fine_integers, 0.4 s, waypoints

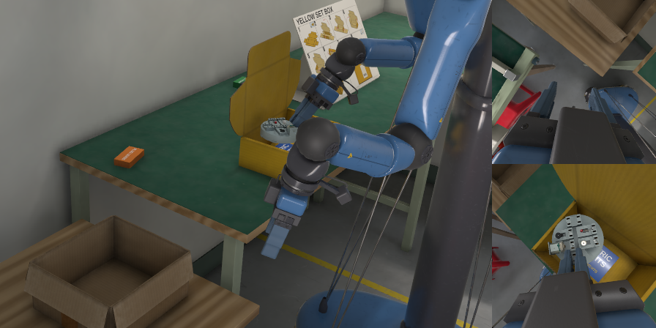R 312 -121 127, 55 13 -83, 22 -98 0, 9. L 461 454 142, 25 -7 -97, -24 -97 1, 64. Base. Camera 687 1548 870, -13 -88 -46, -99 11 8
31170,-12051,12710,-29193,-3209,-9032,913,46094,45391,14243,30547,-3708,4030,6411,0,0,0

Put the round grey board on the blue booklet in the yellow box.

31194,-12052,5843,-29193,-3212,-9050,635,46113,45393,14234,30551,-3708,4023,6411,-16,-11,-2
